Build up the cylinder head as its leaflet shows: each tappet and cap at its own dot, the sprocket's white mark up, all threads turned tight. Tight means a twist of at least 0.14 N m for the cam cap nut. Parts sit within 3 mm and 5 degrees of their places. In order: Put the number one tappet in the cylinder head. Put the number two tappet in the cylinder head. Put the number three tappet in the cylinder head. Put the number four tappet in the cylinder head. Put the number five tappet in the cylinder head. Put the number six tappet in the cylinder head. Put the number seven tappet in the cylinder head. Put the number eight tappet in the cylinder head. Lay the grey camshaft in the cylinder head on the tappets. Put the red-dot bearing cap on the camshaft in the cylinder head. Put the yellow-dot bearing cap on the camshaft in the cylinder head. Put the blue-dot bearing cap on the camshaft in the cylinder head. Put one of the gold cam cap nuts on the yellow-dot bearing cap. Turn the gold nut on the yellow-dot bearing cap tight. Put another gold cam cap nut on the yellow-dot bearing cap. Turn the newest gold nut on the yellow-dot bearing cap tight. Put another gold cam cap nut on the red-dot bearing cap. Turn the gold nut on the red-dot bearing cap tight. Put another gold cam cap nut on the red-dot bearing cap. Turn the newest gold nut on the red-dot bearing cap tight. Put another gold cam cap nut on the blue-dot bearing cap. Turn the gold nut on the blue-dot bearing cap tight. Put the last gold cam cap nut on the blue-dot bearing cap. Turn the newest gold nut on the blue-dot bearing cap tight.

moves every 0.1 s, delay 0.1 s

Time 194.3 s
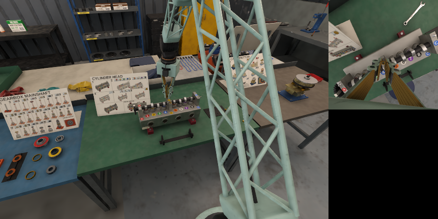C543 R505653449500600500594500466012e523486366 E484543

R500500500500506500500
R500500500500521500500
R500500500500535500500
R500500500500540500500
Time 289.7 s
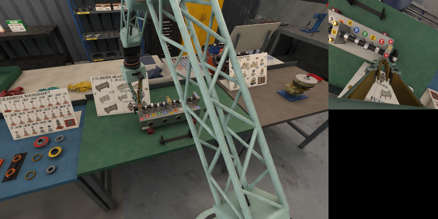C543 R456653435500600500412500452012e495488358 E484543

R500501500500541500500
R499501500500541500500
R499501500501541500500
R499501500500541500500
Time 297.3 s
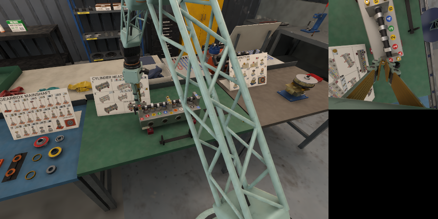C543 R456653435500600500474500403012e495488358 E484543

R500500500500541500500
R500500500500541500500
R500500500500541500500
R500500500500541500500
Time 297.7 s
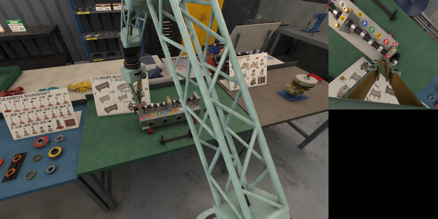C543 R456654435500600500428500431012e495488358 E484543

R500500500501541500500
R500500500501541500500
R499500500500541500500
R500500500500541500500
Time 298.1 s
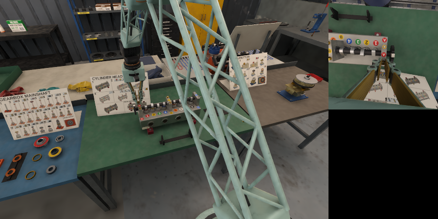C543 R456654435500600500401500486012e495488358 E484543

R500500500500542500500
R500500500500541501500
R500500500500541501500
R500500500500541500500
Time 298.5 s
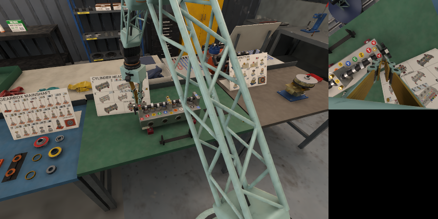C543 R456654435500600500415500553012e495488358 E484543

R499500500500541500500
R500500500500541500500
R500500500500541500500
R500500500500541500500
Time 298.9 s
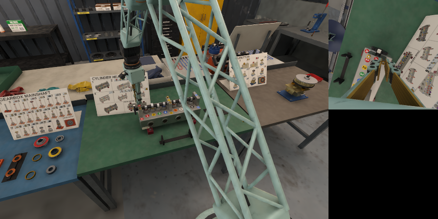C543 R456654435500600500455500589012e495488358 E484543

R500500500500541500500
R500500500500542500500
R500500500501541500500
R499500500501541500500
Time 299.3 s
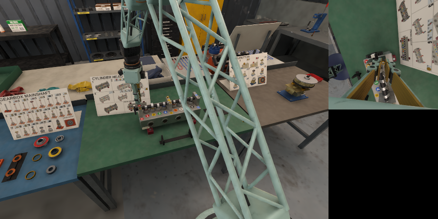C543 R456654435500600500516500599012e495488358 E484543

R499500500500539500500
R500500500500525500500
R500500500500510500500
hold
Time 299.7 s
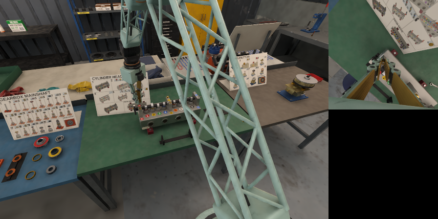C543 R456654435500600500558500581012e495488358 E484543

hold
R500500500500499500510
R500500500500500500507
hold
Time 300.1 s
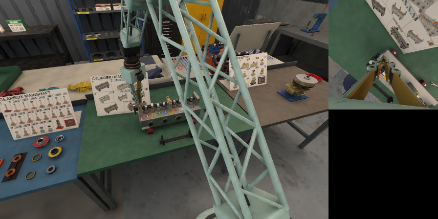C543 R456654435500600500558500581018e495488358 E484543

hold
R500500500500498500500
R500500500500484500500
R500500500500468501500
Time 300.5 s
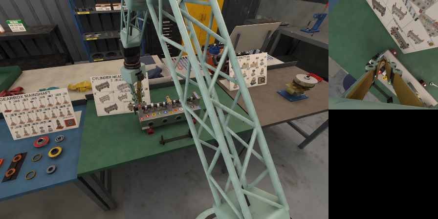C543 R456654435500600500556500583019e494488358 E484543

R500500500500460501500
R500500500500458500500
R499500500500458500500
R500500500500459500500
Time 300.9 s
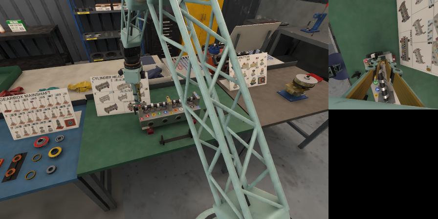C543 R456654435500600500499500600019e495488358 E484543

R500500500500459500500
R500500500500459500500
R500500500500459500500
R500500500500459500500
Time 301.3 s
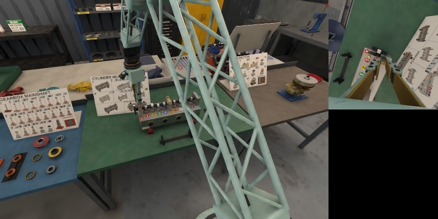C543 R456654435500600500441500581019e495488358 E484543

R500500500500459500500
R500500500500459500500
R500500500500459500500
R500500500500459500500
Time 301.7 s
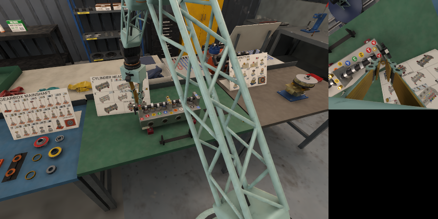C543 R456654435500600500403500524019e495488358 E484543

R500500500500459500500
R500500500500459500500
R500500500500459500500
R500500500500459500500
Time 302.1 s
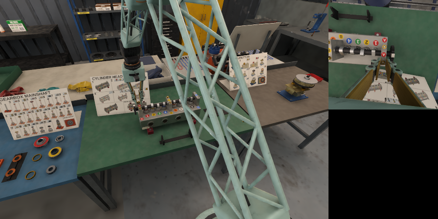C543 R456654435500600500405500470019e495488358 E484543

R500500500500459500500
R500500500500459500500
R500500500500459500500
R500500500500459500500
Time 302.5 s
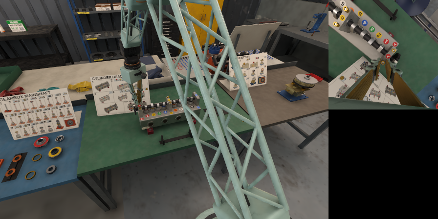C543 R456654435500600500440500420019e495488358 E484543

R500500500500459500500
R500500500500459500500
R500500500500459500500
R500500500500459500500
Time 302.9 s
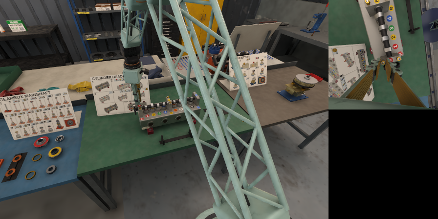C543 R456654435500600500506500400019e495488358 E484543

R500500500500459500500
R500500500500459500500
R500500500500459500500
R500500500500459500500
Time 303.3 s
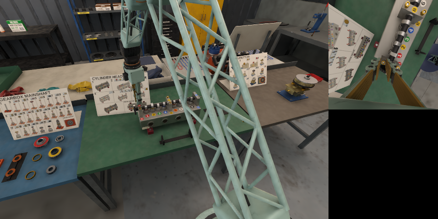C543 R456654435500600500563500422019e495488358 E484543

R500500500500459500500
R500500500500459500500
R500500500500459500500
R500500500500465500481
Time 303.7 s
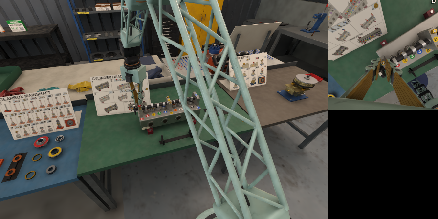C543 R456654435500600500594500466019e495488358 E484543

R500500500500482500500
R500500500500495500500
hold
hold
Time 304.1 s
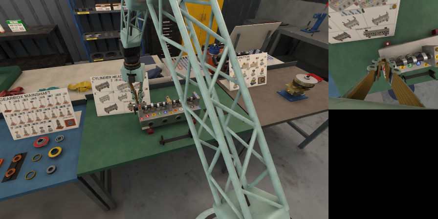C543 R456654435500600500600500491012e495488358 E484543

hold
R500500500500507500500
R500500500500522500500
R500500500500535500500
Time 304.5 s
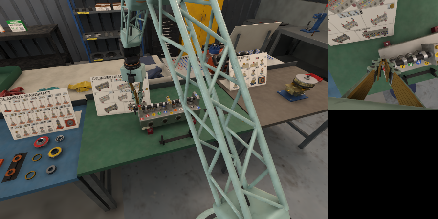C543 R456654435500600500598500482012e495488358 E484543

R500500500500540500500
R499500500500540500500
R499500500500540500500
R500500500500540500500
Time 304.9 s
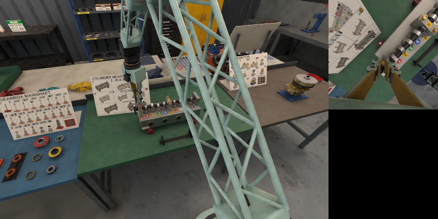C543 R456654435500600500566500425012e494488358 E484543

R500500500500540500500
R500500500500540500500
R499500500500540500500
R499500500500539500500
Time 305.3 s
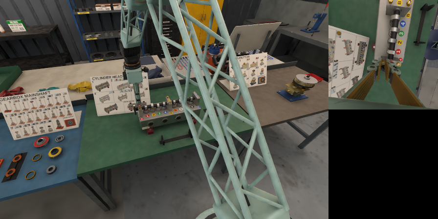C543 R456654435500600500511500401012e495488358 E484543

R499500500500540500500
R500500500500540500500
R500500500500540500500
R500500500500540501500
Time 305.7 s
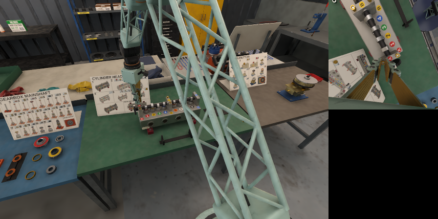C543 R456654435501600500460500408012e494488358 E484543

R499500500500540501500
R499500500500540500500
R499500500500540500500
R500500500500540500500
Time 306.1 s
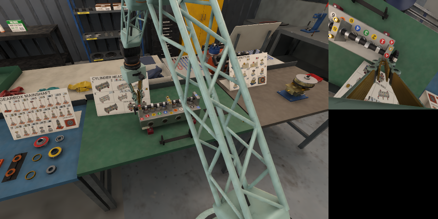C543 R456654435500600500415500448012e495488358 E484543

R500500500500540500500
R500500500500540500500
R499500500500540500500
R499500500500540500500
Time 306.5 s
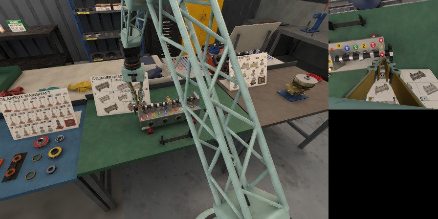C543 R456654435500600500400500506012e495488358 E484543

R500500500500540500500
R500500500500540500500
R500500500500540500500
R499500500500540500500
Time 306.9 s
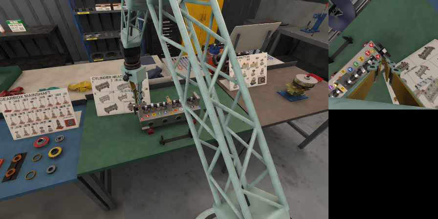C543 R456654435500600500426500567012e495488358 E484543

R500500500500539500500
R500500500500534500500
R500500500500529500500
R500500500500527500500
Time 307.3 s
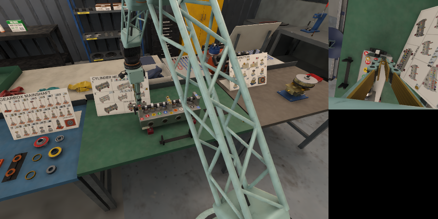C543 R456654435500600500469500595012e495488358 E484543

R500500500500527500500
R500500500500527500500
R500500500500525500500
R500500500500516500500
